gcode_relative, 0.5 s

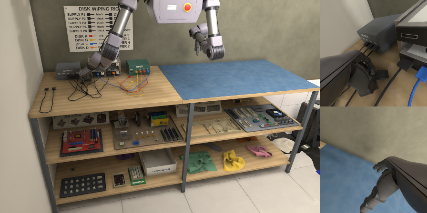R 320 -321 188, 0 0 -100, 94 -34 0, 96, tips 15 -12 123, 26 105 124, 5 106 125, -16 106 122, -40 102 103. L 307 527 9, 16 -8 -98, -34 -94 2, 0, tips 16 -38 108, 21 -50 109, 5 -43 66, -12 -41 58, -27 -38 53. Base. Camera -1469 485 736, 85 -25 -47, -26 -96 3

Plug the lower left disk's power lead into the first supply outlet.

T2 G91 G1 X-15.3 Y30.6 Z39.6 A0.0 B-0.3 C15.6 S0.3
T2 M100 (thumb) -0.4 2.8 1.8
T2 M100 (index) 0.9 -2.2 1.3
T2 M100 (middle) 0.0 -1.0 -0.5
T2 M100 (ring) -0.1 -1.8 -0.6
